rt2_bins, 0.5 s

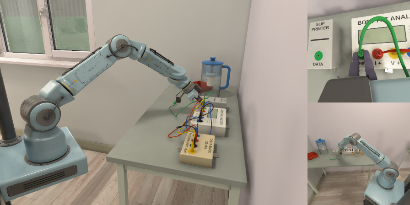R 794 -99 863, 52 -48 -70, -68 -73 -1, 11. Base. Camera -16 -880 1268, 51 78 -35, 84 -55 0

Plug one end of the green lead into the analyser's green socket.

0 128 128 116 128 128 128 255 128 128 128
